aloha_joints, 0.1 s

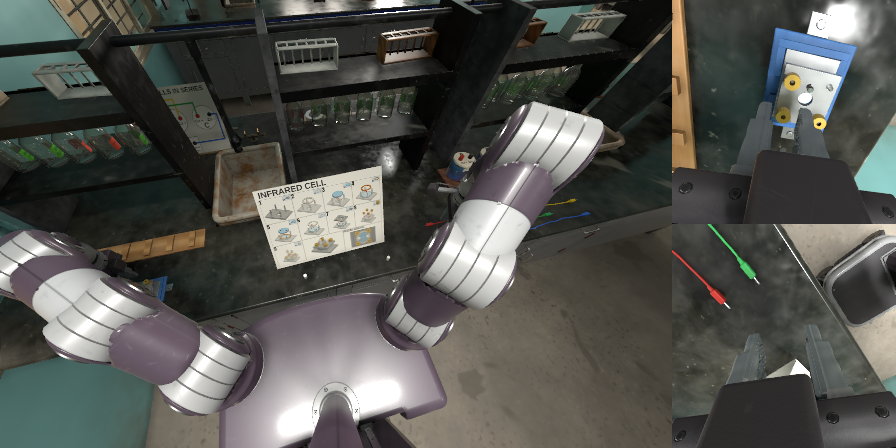R joints 48 11 28 104 0 37 68, 294 -446 186, 0 0 -100, -89 45 0, 40. L joints 48 53 20 58 0 49 -137, 402 574 77, -1 -1 -100, -100 -2 1, 24. Torso joints 804. Base. Camera 10 -14 786, 52 -13 -84, -24 -97 0
[0.844, 0.933, 0.342, 1.017, -0.001, 0.858, -2.396, 0.25, 0.842, 0.195, 0.485, 1.814, 0.006, 0.648, 1.187, 0.42, 0.804, 0.000, 0.000, 0.000]

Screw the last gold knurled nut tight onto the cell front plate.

[0.776, 0.759, 0.416, 1.184, 0.001, 0.794, -2.328, 0.25, 0.927, 0.370, 0.490, 1.666, 0.002, 0.604, 1.071, 0.42, 0.804, 0.000, 0.000, 0.000]
